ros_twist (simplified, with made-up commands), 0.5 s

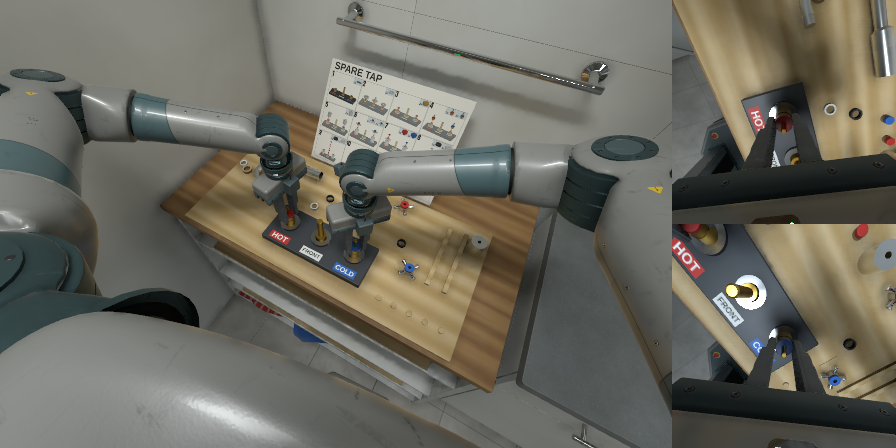R 478 141 76, 0 0 -100, 67 -75 0, 27. L 498 340 75, 0 0 -100, 97 -23 0, 27. Base. Head 24 56. Camera 120 32 738, 50 23 -83, 41 -91 0

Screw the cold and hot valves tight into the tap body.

right_twist: {linear: {x: -0.001, y: 0.001, z: 0.000}, angular: {x: 0.01, y: -0.02, z: -1.97}}
right_gripper: {position: 0.013}
left_twist: {linear: {x: 0.001, y: 0.001, z: -0.001}, angular: {x: -0.02, y: 0.00, z: -1.97}}
left_gripper: {position: 0.013}
cmd_vel: {linear: {x: 0.000, y: 0.000}, angular: {z: 0.000}}
head: {pan: 0.00, tilt: 0.00}
